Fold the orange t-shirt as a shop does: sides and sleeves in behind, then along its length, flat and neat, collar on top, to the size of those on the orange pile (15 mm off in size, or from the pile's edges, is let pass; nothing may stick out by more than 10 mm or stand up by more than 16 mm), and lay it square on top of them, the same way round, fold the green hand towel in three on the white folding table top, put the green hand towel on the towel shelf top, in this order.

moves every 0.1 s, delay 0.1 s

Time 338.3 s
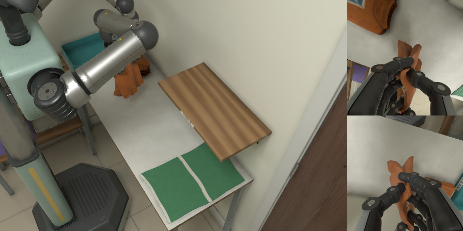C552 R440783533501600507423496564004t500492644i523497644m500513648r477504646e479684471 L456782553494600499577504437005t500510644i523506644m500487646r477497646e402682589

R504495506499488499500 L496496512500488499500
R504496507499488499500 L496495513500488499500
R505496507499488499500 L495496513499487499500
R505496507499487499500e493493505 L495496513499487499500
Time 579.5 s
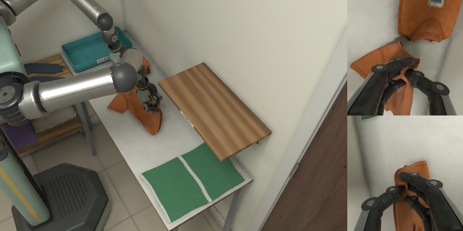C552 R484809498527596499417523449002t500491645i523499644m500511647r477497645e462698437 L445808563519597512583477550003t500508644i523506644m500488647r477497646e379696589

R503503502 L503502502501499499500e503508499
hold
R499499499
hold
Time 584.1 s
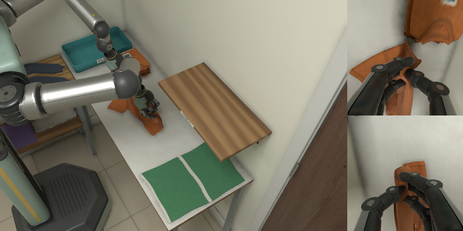C552 R480817496530595502418527449002t500491645i523499644m500511647r477497645e463703435 L440816560523596514582473550003t500508644i523506644m500488647r477497646e378703591

R491509494501499499500 L488510493501500499500
R491509494502499499500 L489509493501500499500
R490509494 L489509493501500498500
R490509494502499499500 L488509493
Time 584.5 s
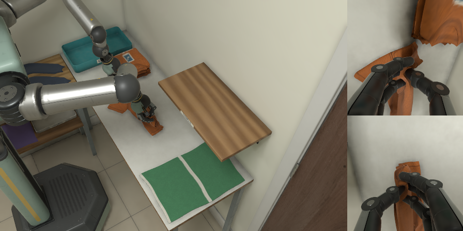C552 R476821494531595505419529449002t500491645i523499644m500511647r477497645e464706433 L435820558525596515582471550003t500508644i523506644m500488647r477497646e378706591

R490509493503499499500 L488509493501499498500
R490509493503499499500e502513488 L488509493
R490509493502499499500e501517487 L488509492501500499500e500513501
R490509493502498500500 L488509493501500498500e495517503
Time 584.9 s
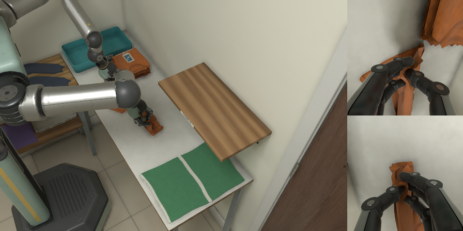C552 R472826491533594508420532449002t500491645i523499644m500511647r477497645e465710429 L431825555527595516581468550003t500508644i523506644m500488647r477497646e378710592

R490509494502498499500 L488509493501499498500e496517502
R489509494502499499500 L488509493501499498500e499512501
R489509493502499499500 L488509493501500498500
R490509493503499499500 L488509493501500498500
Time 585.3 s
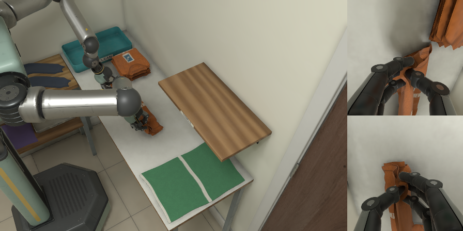C552 R468830489533594511422534448002t500491645i523499644m500511647r477497645e465714425 L426829552529594518579466550003t500508644i523506644m500488647r477497646e377716592

R490508494e501511490 L489508493501499498500
R490508493502499500500e498513490 L489508493
R490508494502499500500e499513488 L488508493500499499500
R490507495502499499500e499513489 L489507493500499498500
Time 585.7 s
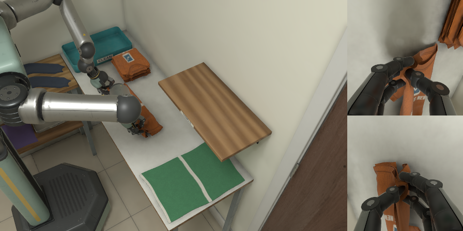C552 R464834486534593515422536448002t500491645i523499644m500511647r477497645e465719421 L421833549532593519578463550003t500508644i523506644m500488647r477497646e377720592

R491507494502499499500 L490507494501499498500
R491507495502499499500 L490507494e497514500
R492507495 L490507494501499499500e495516502
R492506496502500499500 L490506495e495514501
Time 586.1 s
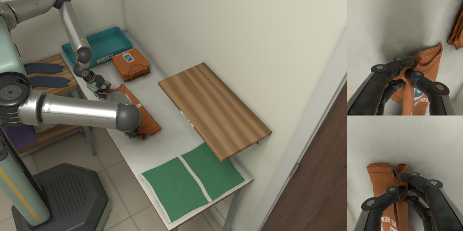C552 R460837484535592518424539448002t500491645i523499644m500511647r477497645e464723417 L417836546533592520577461551003t500508644i523506644m500488647r477497646e376725591

R492506496e499509492 L491505496500499499500
R493505496502499500500e497510490 L492505496
R496502497e498505493 L495503497501500499500
Re499502497
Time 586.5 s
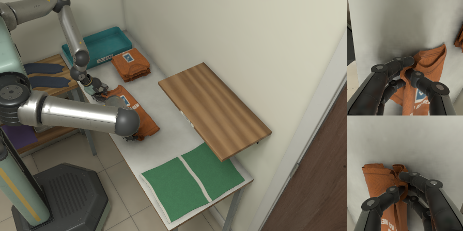C552 R457840483535591520424540449002t500491645i523499644m500511647r477497645e463727414 L414839545534592521576460552003t500508644i523506644m500488647r477498646e375729591

hold
hold
R499499500
hold
R500498500 L500497500
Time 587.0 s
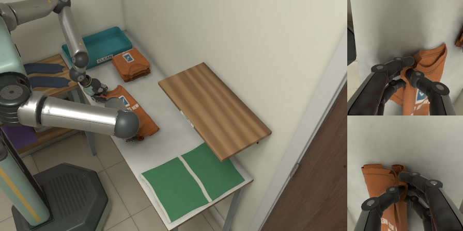C552 R457840482535591521424541449002t500491645i523499644m500511647r477497645e463727413 L413839544535591521575459551003t500508644i523506644m500488647r477498646e375730591

R503495502499501500500 L502494502499500500500
R505492503 L505492503499500501500
R506491504498500500500 L506490504
R506490504498500500500 L506489504500500501500
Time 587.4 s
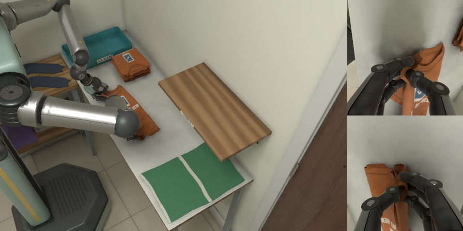C552 R458839483535592520424540449002t500491645i523499644m500511647r477497645e463726414 L414838545535592521576460552003t500508644i523506644m500488647r477498646e375728592

R507489504498501500500 L507488505499500501500
R508489504498501500500 L508488505499500501500
R508488505498501501500 L509486505499501501500
R509487506498501501500 L509485506500501502500
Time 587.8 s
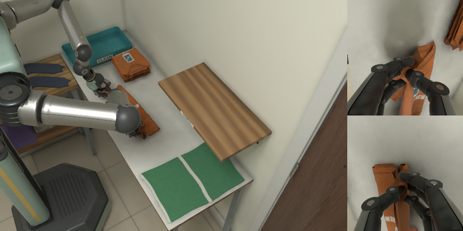C552 R461835485535592517424538448002t500491645i523499644m500511647r477497645e464723416 L418833547533592520576462552003t500508644i523506644m500488647r477497646e374724593

R510487506498501500500 L509486506500500502500
R510487506498501500500 L510485506499500501500
R510486506498501501500 L510484506499500501500
R509486506497501501500 L510484506499500502500
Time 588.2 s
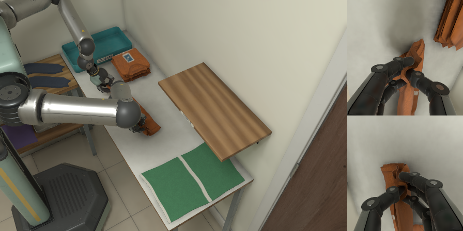C552 R466829488534593514422536448002t500491645i523499644m500511647r477497645e464720419 L423827550531593519578464552003t500508644i523506644m500488647r477497646e374719594

R510487506 L510485506499501502500
R511486507498501500500 L511484507499501502500
R510486507497501500500 L510484507499500502500
R510487506497501501500 L510484507499500502500e501488501
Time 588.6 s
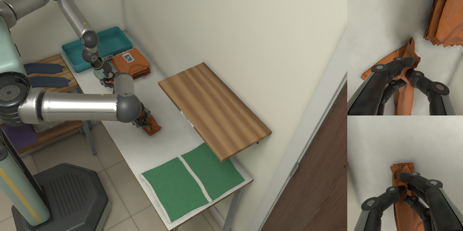C552 R471824491533594510421533448002t500491645i523499644m500511647r477497645e465716422 L428820553528594517579467551003t500508644i523506644m500488647r477497646e373714595

R510487506498501501500 L510485507e501488499
R510486506498501500500 L511484506499500501500e501490500
R509487505497500500500 L510485506499500502500e502491499
R509488506498500500500 L510486507499500502500
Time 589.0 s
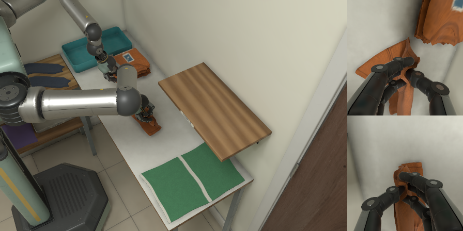C552 R476818493532595506420530448002t500491645i523499644m500511647r477497645e465712426 L433814556526595516580470552003t500508644i523506644m500488647r477497646e373709595

R509488506498501500500 L510486506
R508489505498501501500 L508487505499501501500
R508489505 L508487505499501501500
R507490504498501500500 L508488505499500501500
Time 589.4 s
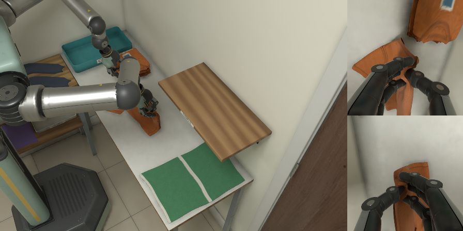C552 R479814496531595503420528447002t500491645i523499644m500511647r477497645e464709429 L437809558524596514581472552003t500508644i523506644m500488647r477497646e373706595

R506491504498501500500 L507489504499500502500
R506492503 L506490504
R505493503499500500500 L506491504
R503495502 L504493502500500500500
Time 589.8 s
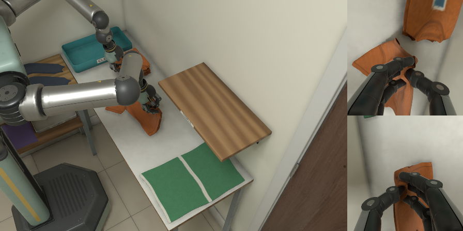C552 R483810498531595501419526447002t500491645i523499644m500511647r477497645e464707432 L441804561521597513582475552003t500508644i523506644m500488647r477497646e374703594

hold
hold
hold
hold
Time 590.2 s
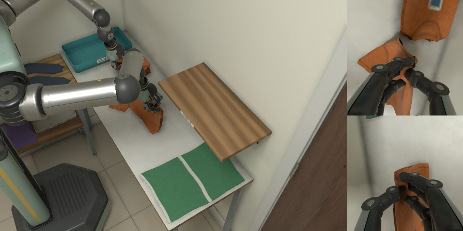C552 R484809499530595500419526447002t500491645i523499644m500511647r477497645e464707433 L442802561521597513582476552003t500508644i523506644m500488647r477497646e374702594

hold
hold
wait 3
R497501498 L496502498
R495504496 L493504496
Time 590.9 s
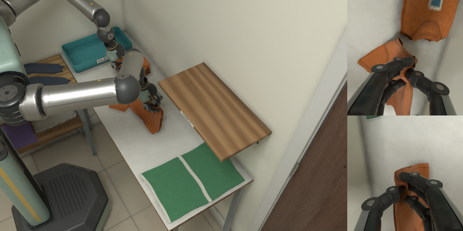C552 R484809499530595500419526447002t500491645i523499644m500511647r477497645e464707433 L442802561521597513582475552003t500508644i523506644m500488647r477497646e374702594

R493505495 L492505495
R493506495501500500500 L491506495501500499500
R493506495 L491507494
R492506495501499499500 L491507494500500499500
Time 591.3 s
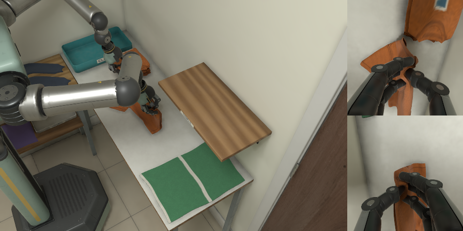C552 R482812497530595501419526447002t500491645i523499644m500511647r477497645e464708431 L438805559522597513582475551003t500508644i523506644m500488647r477497646e374704595

R492506494e501502499 L490507494500500499500
R491507494 L489508494501500499500
R491507495501500500500 L489508494501500499500e502503499
R491507494501499500500 L489508494501499499500
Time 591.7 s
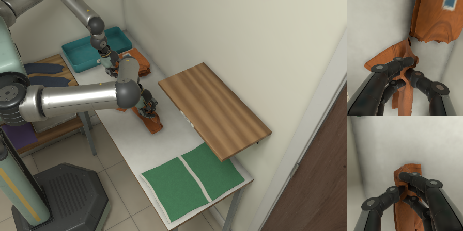C552 R479814495531595502420527447002t500491645i523499644m500511647r477497645e464709430 L435808557523596514582473551003t500508644i523506644m500488647r477497646e373706595

R492507494501499500500 L490508493
R491508494 L489509493501500499500
R490509494502499500500 L488510493501500498500
R490508494502499499500 L488510493
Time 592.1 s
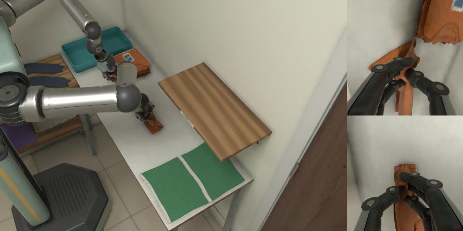C552 R474818493531595504421528446002t500491645i523499644m500511647r477497645e465711428 L430813554525596515581471551003t500508644i523506644m500488647r477497646e373708595

R490508493502499499500 L489509493500499498500
R490508494502499499500 L488510493501499498500
R490509494502498499500 L488511493501499498500
R491509494502498499500 L488511493501499498500
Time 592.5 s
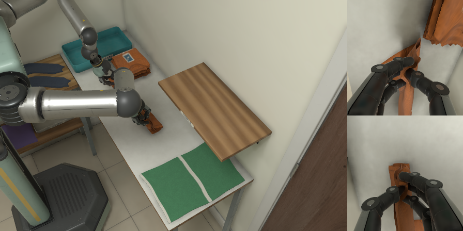C552 R470822491532594507422531446002t500491645i523499644m500511647r477497645e465714425 L425818551527595516579468552003t500508644i523506644m500488647r477497646e373712595

R490509493502499499500 L488511493
R490508493502499499500 L489510493500498498500
R490508494502498500500 L489510493500498498500
R491508495502498499500 L488510493501499498500
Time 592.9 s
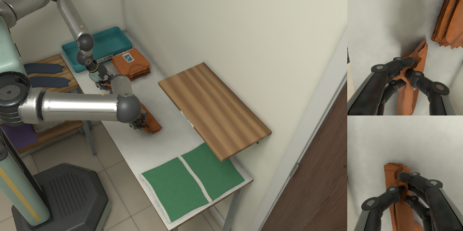C552 R466826488533594511424533445002t500491645i523499644m500511647r477497645e465717422 L421823549529594517577466554003t500508644i523506644m500488647r477497646e373716595

R490509494502498499500 L488510493501499498500
R490509494 L489510493
R491508494502499499500 L490510493500499499500
R490508495502499499500 L489511494501498499500e505509496
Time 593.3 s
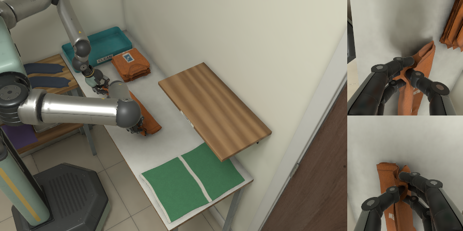C552 R463830486534593514425535444002t500491645i523499644m500511647r477497645e464720419 L416827546531593518576464554003t500508644i523506644m500488647r477497646e374721594

R490508495502499500500e499505496 L489510494501499498500e504508496
R492508494e500504496 L490509493500499498500
R492508495501499499500e500505497 L490509494
R491508495502499499500 L490509494500499499500
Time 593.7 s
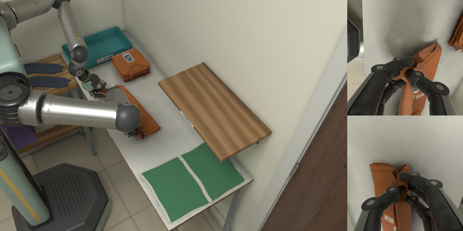C552 R459834484534593516426537444002t500491645i523499644m500511647r477497645e464722417 L413831544532593519574462556003t500508644i523506644m500488647r477497646e375725592

R491507495 L491509495501499499500
R492507495501499500500 L491508495501499499500
R493507496501499499500 L492508495500499499500
R493506496501499499500 L492508495500499499500
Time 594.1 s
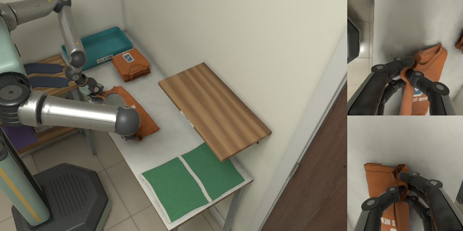C552 R456838482535592519427539443002t500491645i523499644m500511647r477497645e464725415 L409836541534592521573461556003t500508644i523506644m500488647r477497646e376729590

R493506496501499500500 L492507495
R494505496501499500500 L493506496500499499500
R496502498 L496503497
L498501499
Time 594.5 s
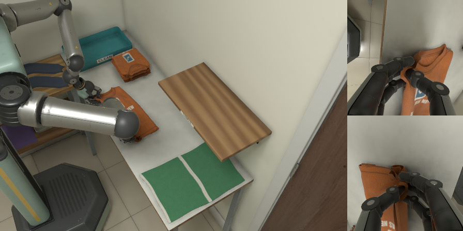C552 R453840480535592520428540443002t500491645i523499644m500511647r477497645e463727413 L406839539534592521571460558003t500508644i523506644m500488647r477497646e376733589

hold
hold
hold
R498499499 L498499499t500490495i500501500r500504498
R497499498t500504497i500505501m500496498r500504500 L497499498t500497498i500493502m500504498r500498500
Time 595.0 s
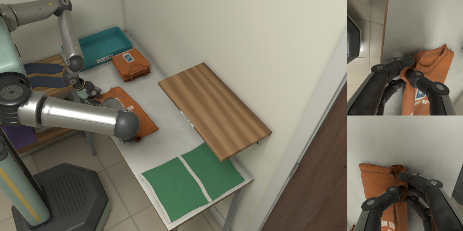C552 R453840480535592520428540443002t500491645i523499644m500511647r477497645e463727413 L406839539534592521571460558003t500508644i523506644m500488647r477497646e376733589

R496500497t500492499i500516502m500506499r500518501 L496500497t500509500i500485502m500494499r500486501
R496500497t500483500i500518501m500513499r500523501e498506494 L496500497t500517501i500472503m500488500r500485501
R496499497500500501500t500482501i500521501m500514500e498506491 L495500496t500518501i500476501m500487500r500483500
R496499496t500487501r500515501e497506492 L495500496500500501500i500483501m500491500r500487500
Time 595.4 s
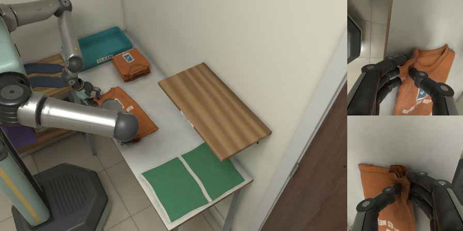C552 R452841479534592520428540443019t500482644i523513646m500518646r477514646e463729412 L404839538534592521571460558020t500518644i523487646m500481647r477485646e376734589

R496499496499500501500i500509501m500504500e498504497 L495500496499500501500t500506500m500496500r500492500
R495499496499500501500t500498500 L495499496499500501500m500499500
R494499497499500502500 L494499496498500503500
R494499496498500503500 L495499495498500504500
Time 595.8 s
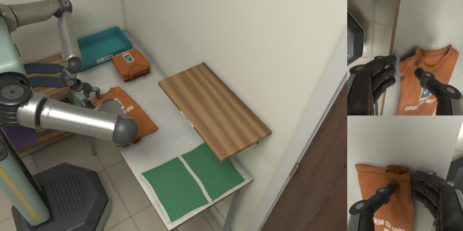C552 R450840478533593519427538442034t500473645i523525647m500525647r477525647e462730409 L402840537532593520572462558034t500527645i523476647m500475647r477475646e376735588

R495498496497500504500 L495498496498500503500
R495498496497500504500 L495498496498500503500
R496497497498500504500 L495498496497500504500
R496497497497500504500 L496498497497500505500
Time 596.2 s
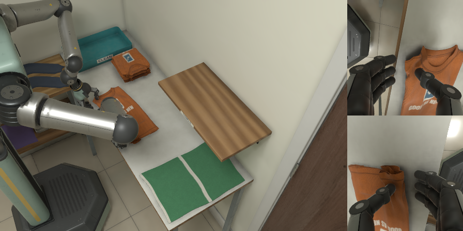C552 R448840476527595516426531441034t500474645i523525647m500525647r477525647e462729410 L400839535527595517574468559034t500527645i523476647m500475647r477475646e376734589

R496497497497500505500 L497497498497500505500
R497496498497500505500 L497497498497500505500
R497496498497500504500 L497497498497500504500
R497497499498500503500 L498496498498500503500
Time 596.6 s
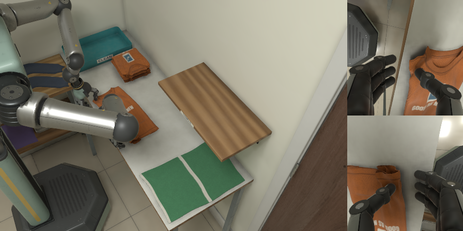C552 R447839475520597512424523440034t500474645i523525647m500525647r477525647e463728410 L399838534520597512576477560034t500527645i523476647m500475647r477475646e376732590

R498498500499500502500
hold
hold
R500493500499501502500t500498500i500502500m500502500r500502500 L500493500499501502500t500502500i500497500m500498500r500498500
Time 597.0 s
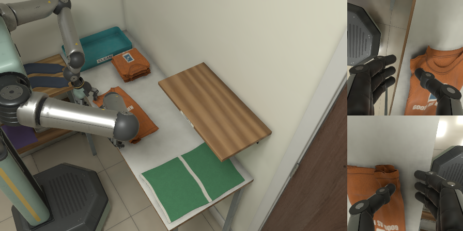C552 R446838475518598511423521440034t500474645i523525647m500525647r477525647e463727411 L399838534518598511577479561034t500527645i523476647m500475647r477475646e375731590

R500487501498502503500t500495500i500505500m500505500r500505500 L501487500497501504500t500506500i500494500m500494500r500494500e500486504
R501482503497502504500t500491500i500508500m500509500r500508500 L502483501497502505500t500509500i500491500m500491500r500491500
R501481505497502506500t500489500i500510500m500511500r500510500 L504481502497502505500t500511500i500489500m500490500r500489500
R503480506497503506500t500488500i500511500m500511500r500511500 L506479503497502505500t500512500i500489500m500489500r500489500
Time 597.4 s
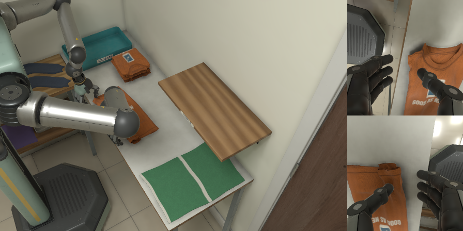C552 R447833476513599507421515441046t500468645i523531647m500531647r477531647e464724412 L400832534512599507579486559047t500533645i523469647m500468647r477468646e376727591

R504480506497503505500t500489500i500511500m500510500r500511500 L508480503497503505500t500510500i500490500m500490500r500490500
R505480508497503504500 L511481504497504505500t500507500
R507481509498504504500i500504500 L513482506498504504500
R508484510498504503500 L514484507498503503500
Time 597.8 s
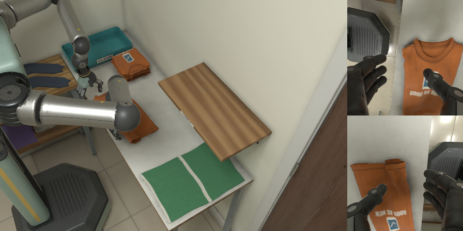C552 R449824479505600503417506444067t500457645i523542647m500542647r477542647e464719414 L404824536505600503583494556068t500543645i523458647m500458647r477458647e375720594

R509486510498503503500 L516486506498503503500
R508488510498502503500 L515489506498502503500
R507491508499502502500 L513492505499502502500
R504495504 L506496503
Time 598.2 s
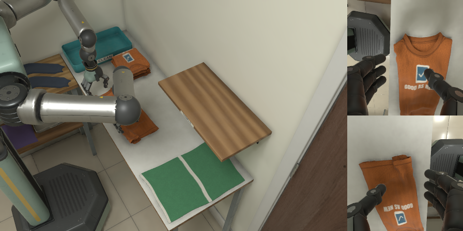C552 R453819483501600500415501448069t500456645i523543647m500542647r477543647e465715418 L410819538501600500585499553069t500544645i523457647m500457647r477457646e375715594

hold
R499499500500500500500 L499499500500500500500
hold
hold
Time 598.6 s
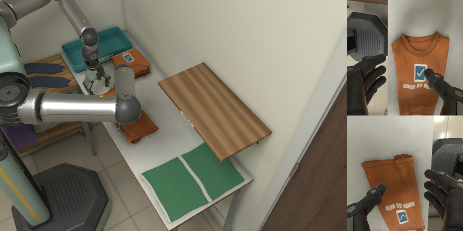C552 R454818484500600500414500449069t500456645i523543647m500542647r477543647e465714419 L412818539500600500586500552069t500544645i523457647m500457647r477457646e375714594

R493500498500503500500t500502500i500498500m500498500r500498500 L504499499500503500500t500498500i500502500m500502500r500502500
R486500498500507500500i500499500m500499500r500499500e500500503 L509500499500506500500i500501500m500501500r500501500
R482500498500508500500t500506500i500497500m500497500r500497500 L512500499500508500500t500493500i500503500m500503500r500503500
R480500498501509500500t500502500i500498500m500498500 L513500499499510500500t500499500i500501500m500501500r500501500
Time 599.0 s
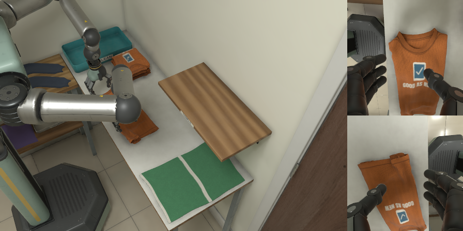C552 R451818484500600500412500453068t500457645i523542647m500542647r477542647e465714419 L414818539500600500588500548068t500543645i523458647m500458647r477458646e376714593

R478501498501511500500t500505500i500497500m500497500r500497500 L514500499499511499500t500495500i500503500m500503500r500503500
R478501498501512500500t500499500i500499500m500499500r500499500 L515500499500511499500t500501500i500501500m500501500r500501500
R478500499500512500500 L514500498500512500500e511496491
R478501500500512501500m500501500 L513500496500513500500e512496490
